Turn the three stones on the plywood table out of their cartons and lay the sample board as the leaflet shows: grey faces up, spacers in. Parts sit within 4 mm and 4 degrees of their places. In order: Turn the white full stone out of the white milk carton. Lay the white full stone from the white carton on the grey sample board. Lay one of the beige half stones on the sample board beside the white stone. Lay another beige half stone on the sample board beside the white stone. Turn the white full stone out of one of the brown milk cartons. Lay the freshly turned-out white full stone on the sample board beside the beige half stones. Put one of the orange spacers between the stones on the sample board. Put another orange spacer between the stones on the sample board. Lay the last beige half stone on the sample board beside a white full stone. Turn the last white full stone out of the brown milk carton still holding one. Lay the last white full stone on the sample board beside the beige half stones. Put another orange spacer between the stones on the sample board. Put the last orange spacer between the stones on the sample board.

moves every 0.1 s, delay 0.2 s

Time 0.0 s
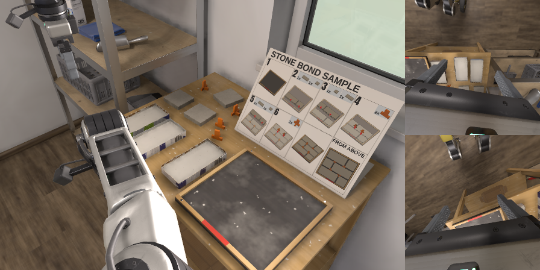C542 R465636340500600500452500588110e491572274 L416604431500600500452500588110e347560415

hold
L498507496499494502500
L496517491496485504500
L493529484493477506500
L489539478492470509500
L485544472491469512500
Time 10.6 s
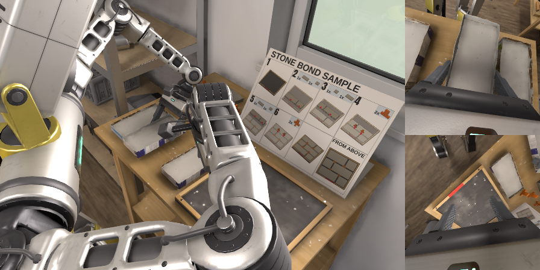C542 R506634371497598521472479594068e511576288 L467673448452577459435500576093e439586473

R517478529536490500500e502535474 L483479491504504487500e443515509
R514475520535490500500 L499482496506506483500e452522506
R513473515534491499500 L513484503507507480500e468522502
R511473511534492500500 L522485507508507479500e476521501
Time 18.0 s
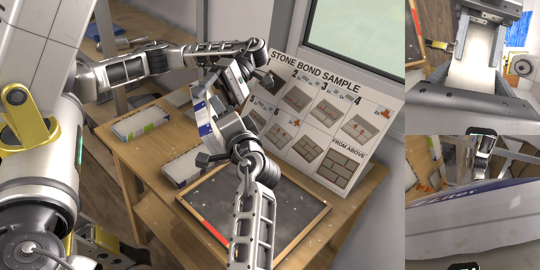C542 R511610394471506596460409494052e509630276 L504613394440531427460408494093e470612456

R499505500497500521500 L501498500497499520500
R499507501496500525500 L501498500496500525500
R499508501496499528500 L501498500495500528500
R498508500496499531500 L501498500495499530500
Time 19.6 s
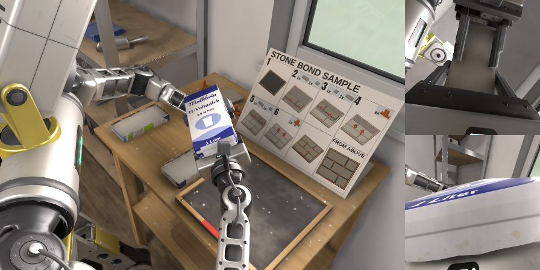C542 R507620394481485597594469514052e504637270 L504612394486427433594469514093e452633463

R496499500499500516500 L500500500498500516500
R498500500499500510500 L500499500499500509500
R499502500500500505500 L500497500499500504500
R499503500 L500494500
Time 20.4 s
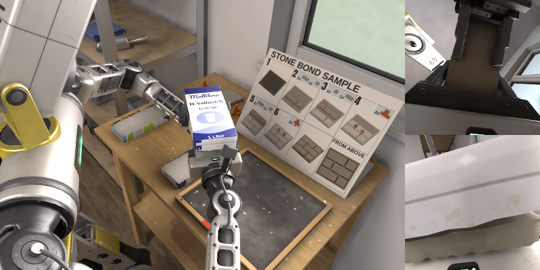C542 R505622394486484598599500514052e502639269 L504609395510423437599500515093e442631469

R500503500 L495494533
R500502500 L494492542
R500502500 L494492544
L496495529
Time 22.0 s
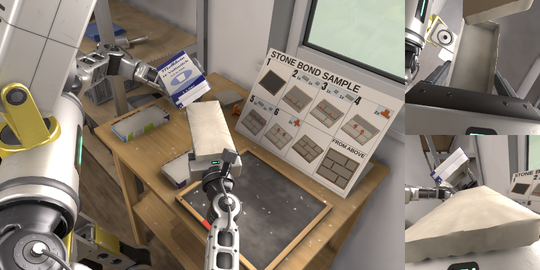C542 R505624394486483598599500514052e502640269 L483608423477429434573442536093e429624475

L471534490502489454500
L477535494502491454500e503501499
L483535499503492455500e501497501
L488535504504494456500e502489503
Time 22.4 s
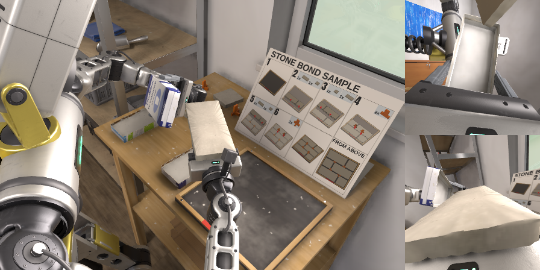C542 R505624394486483598599500514052e502640269 L471621419452453426521412542093e430626474

L493535509504496457500e501486504
L497535513505499457500e496488504
L499537516505501455500
L501538520504504454500
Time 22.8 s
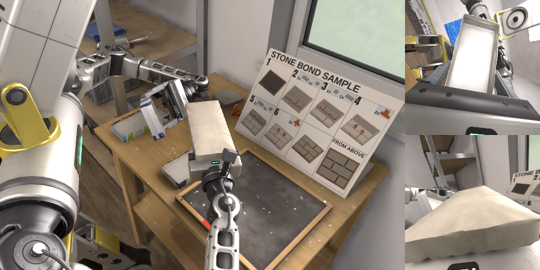C542 R505624394486483598599500514052e502640269 L467636421440496420458417536093e430623475

L502538522504509455500
L504537526503516458500
L505536529503523461500
L506535532504528464500
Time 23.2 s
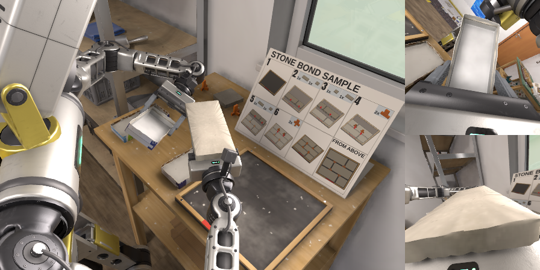C542 R505624394486483598599500514052e502640269 L467653431446542427417459539093e426620476

L506533532505531468500
L505532524504524478500
L503531512502513489500
L501529504501505496500
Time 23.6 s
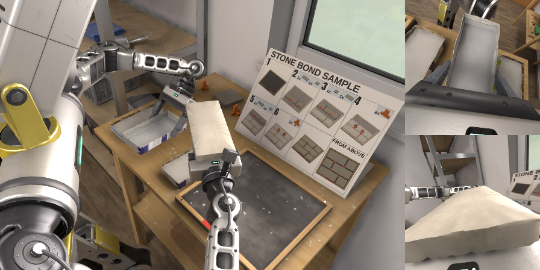C542 R505624394486483598599500514052e502640269 L470668444450572453429497571093e426620476

L500524501501502498500
L500514501
L500505500500500499514
L499501500500500500509
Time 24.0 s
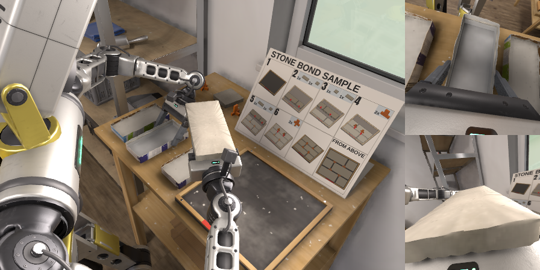C542 R505624394486483598599500514052e502640269 L470680446451577458435500576093e426623475

hold
L500499500
hold
hold
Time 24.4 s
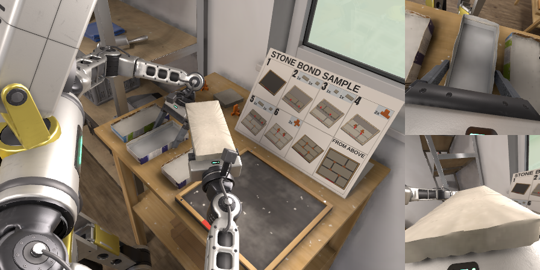C542 R505624394486483598599500514052e502640269 L470680446451577458435500576102e426624475

L500487500
L502474500500499500500e500489503
L511465502501494502500
L521460504503489504503e515490500
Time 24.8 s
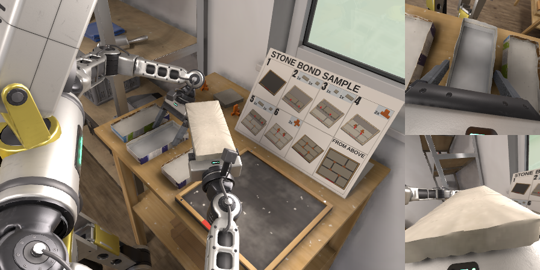C542 R505624394486483598599500514052e502640269 L470676446451577458435500576102e426623475

L531458506504484506500e523484499
L537457506505481507500e529478497
L538455501508479508500e529471496
L537455494510478508500e529470494
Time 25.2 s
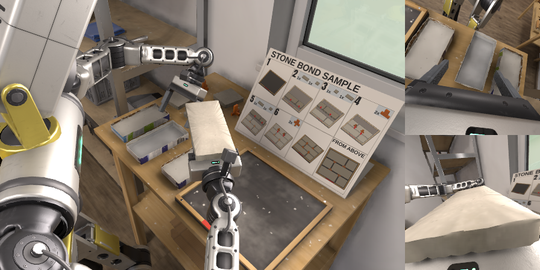C542 R505624394486483598599500514052e501640269 L483656449455576452420490559105e435614475

L534455486513477507500e526473493
Re500500501 L531456478516478507500e524472490
L527458472518479507500e522466488
L523459467518479506500e522460485
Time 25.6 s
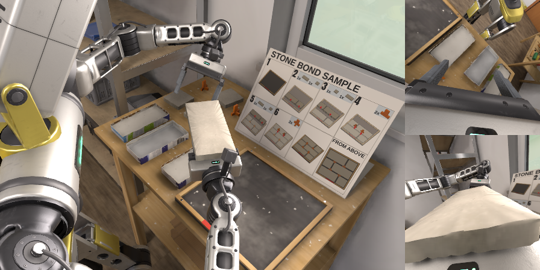C542 R505624394486483598599500514052e502640269 L497639445462579452408473529105e445605473

L519462462518482503500
L515466458518485501500e517468481
L510471454517489497500e514465480
L504476451515494493500e511468480
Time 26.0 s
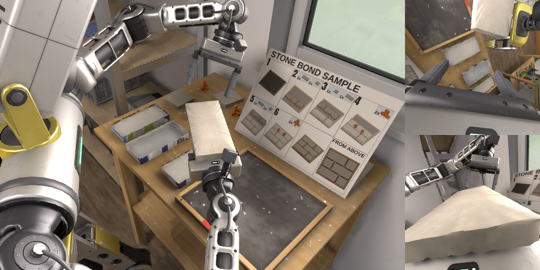C542 R505624394486483598599500514052e502641269 L508619427469589468407464489105e457585464

L499481448513499489500e509473480
L496486447512503486500
L493488447511506485500
L492491450510506486500
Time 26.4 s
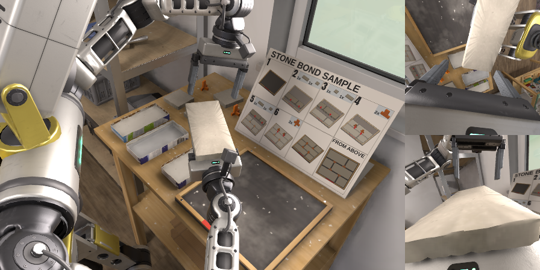C542 R505624394486483598599500514052e502641269 L508611407482597485404479480105e461575457

L495502465507504490500
L498512481504503495500
R500500501 L499511493501501498500
hold
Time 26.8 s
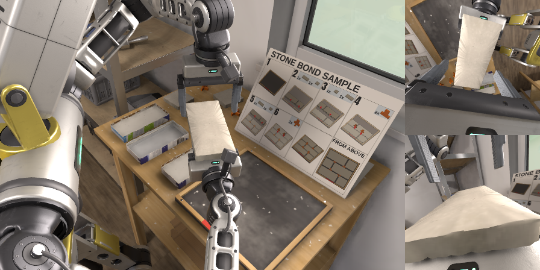C542 R505624393486483598599500514052e502641269 L506610389499600500401499485105e465566448

hold
hold
hold
L500507501500499500500
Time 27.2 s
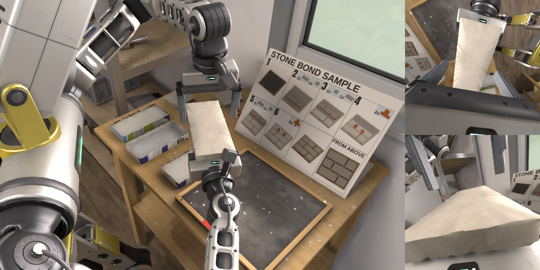C542 R505624394486483598599500514052e502641269 L506612388500600500401500486105e466567447

L500515501500498500500
L500517501e501504503
L500515500e500503503
L500509500
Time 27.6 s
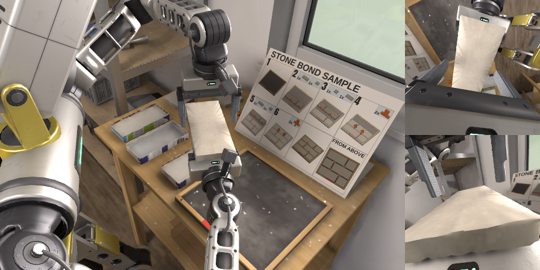C542 R505624394486483598599500514052e501641269 L506617388500600500401500484105e466568448

hold
hold
L499500500500500500467
hold
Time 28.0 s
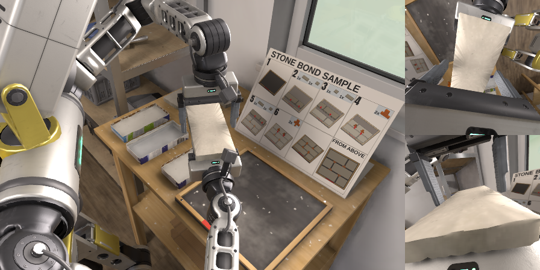C542 R505624394486483598599500514052e501641269 L506619388500600500401500484105e466569448

L500500500
hold
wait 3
R500500498
R501506488
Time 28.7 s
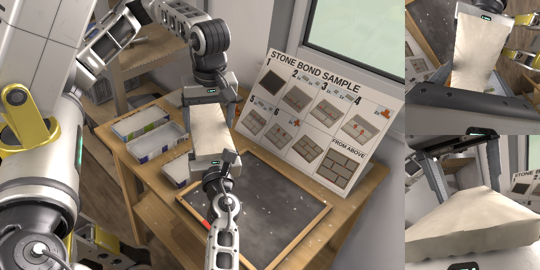C542 R505624394486483598599500514052e502641269 L506620388500600500401500484086e466569448

R503512474
R507512457e479497463
R508508445 L500497499
R509503440 L500490498500499500500
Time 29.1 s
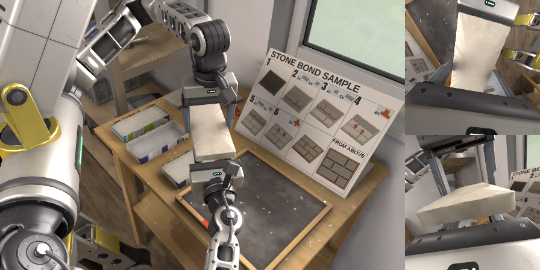C542 R506628386486483598599500514052e498642264 L506620388500600500401500484086e466569448

R509499439 L502487496500496500500
R509497439 L505511489500488500500
R509497439 L508538483500481500500
R511498439500499500500e474468471 L508553482500480500500
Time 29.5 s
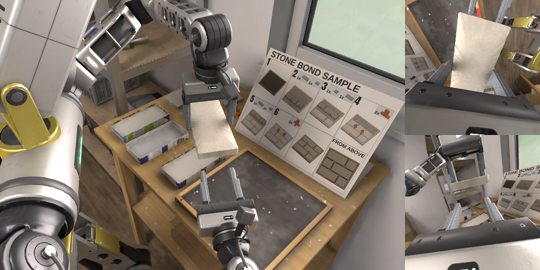C542 R510628359486484598599500514052e485636244 L507617387500600500402500479086e466568447

R510498441e478465476 L507555484500482499500
R507497452 L506556486500484499500e517517487
R505498466 L506556487500485500500e518520486
R504499482 L506556487500486500500e518523485
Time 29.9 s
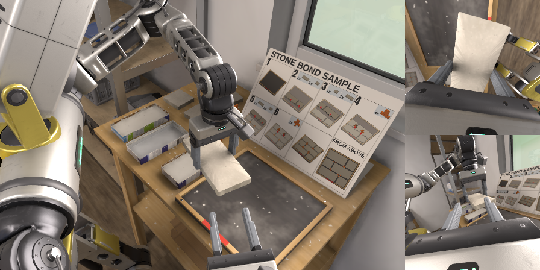C542 R515627331486484598599500514052e472619229 L510644379500600500414500449086e476576440

L505555489500488500500e516525485
L503544493499492499500e511520489
L501530497499496499500e507515493
L500514499
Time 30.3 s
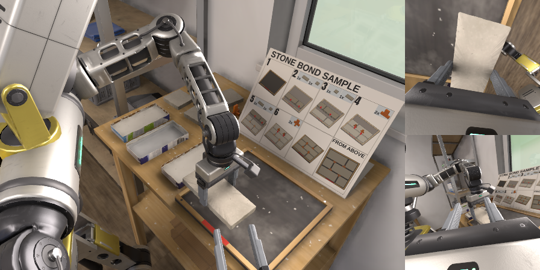C542 R516627326486484598599500515052e470617228 L512666374499600501424500435086e482584435

L500504500
hold
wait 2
L500500500
L500502500
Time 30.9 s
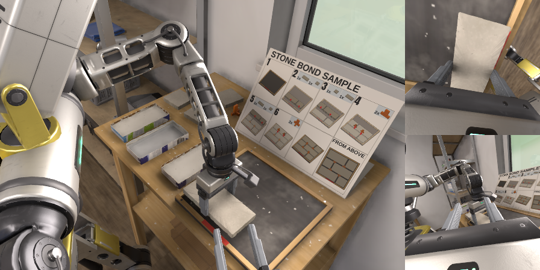C542 R516627326486484598599500515052e470617228 L513672374500600500425500433086e484588434

L500506500
L499509500
L498509500
L498508500
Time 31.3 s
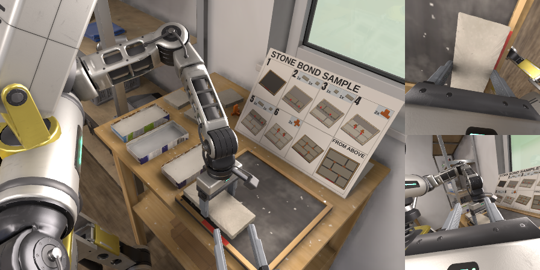C542 R516627326486484598599500515052e470617228 L513674374500600500425500434086e484589433

L496505500
L494502499
hold
L497500501501500501514
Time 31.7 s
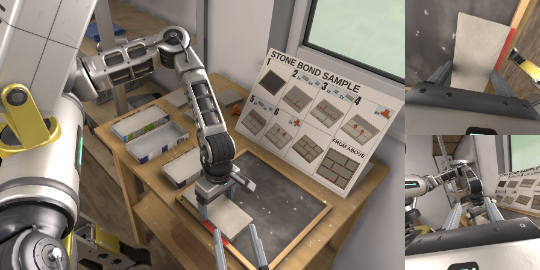C542 R516627326486484598599500515052e470617228 L511678374501600500425500434086e484591433

L498500501501500501508
hold
L498500501500500500500
hold
hold
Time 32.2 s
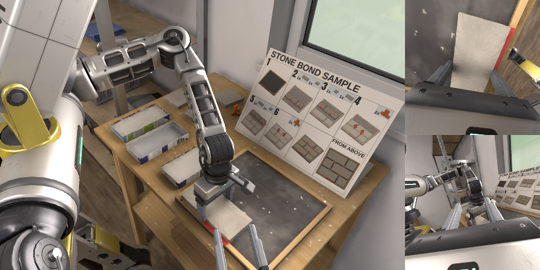C542 R516627326486484598599500515052e470617228 L511678373500600500425500434086e485591433

hold
L500500500
hold
hold
R490510497 L500490500
